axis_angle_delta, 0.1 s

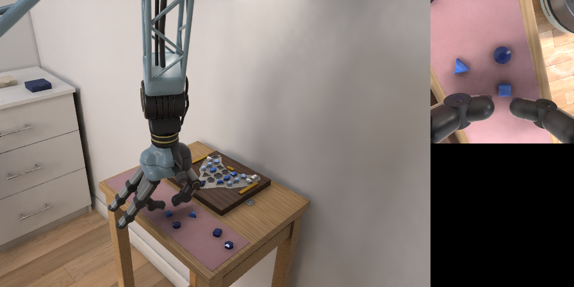R 627 83 909, 1 0 -100, -89 46 -1, 15, tips 0 -21 158, 30 119 162, 0 18 161, -30 125 157. Camera 155 -405 1449, 70 53 -48, 61 -79 3

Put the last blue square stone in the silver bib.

position: -0.6 -0.2 -0.4; rotation: -0.05 0.46 0.89 1.0; gripper: 1.5; thumb: 0.0 0.0 0.0; index: 0.0 0.3 -0.3; middle: 0.0 0.0 0.0; ring: 0.0 0.0 0.0
